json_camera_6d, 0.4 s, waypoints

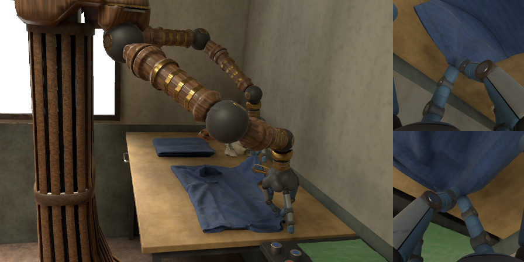R 308 299 1364, 4 95 31, 99 -7 10, 0, tips 0 -9 181, 115 0 177, 0 10 182, -116 0 177. L 283 100 1790, 7 96 29, -97 13 -21, 0, tips 0 7 180, 116 0 177, 1 -12 182, -115 0 177. Base. Camera 1484, 7 -96 -26
{"right": {"position": [0.308, 0.299, 1.364], "rotation": [-0.117, -0.304, 0.945, 0.992, -0.073, 0.100], "gripper": 0.000, "thumb": [0.000, -0.009, 0.181], "index": [0.115, 0.000, 0.177], "middle": [0.000, 0.010, 0.182], "ring": [-0.116, 0.000, 0.177]}, "left": {"position": [0.283, 0.100, 1.790], "rotation": [0.236, 0.265, -0.935, -0.970, 0.129, -0.208], "gripper": 0.000, "thumb": [0.000, 0.007, 0.180], "index": [0.116, 0.000, 0.177], "middle": [0.001, -0.012, 0.182], "ring": [-0.115, 0.000, 0.177]}, "base": [0.000, 0.000, 0.000]}

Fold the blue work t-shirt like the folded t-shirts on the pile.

{"right": {"position": [0.298, 0.294, 1.360], "rotation": [-0.093, -0.310, 0.946, 0.994, -0.088, 0.069], "gripper": 0.000, "thumb": [0.000, 0.006, 0.173], "index": [0.116, 0.000, 0.177], "middle": [0.000, -0.010, 0.171], "ring": [-0.115, 0.000, 0.177]}, "left": {"position": [0.251, 0.083, 1.778], "rotation": [0.235, 0.265, -0.935, -0.968, 0.155, -0.199], "gripper": 0.000, "thumb": [0.000, -0.005, 0.173], "index": [0.115, 0.000, 0.177], "middle": [0.000, 0.008, 0.170], "ring": [-0.115, 0.000, 0.177]}, "base": [0.000, 0.000, 0.000]}
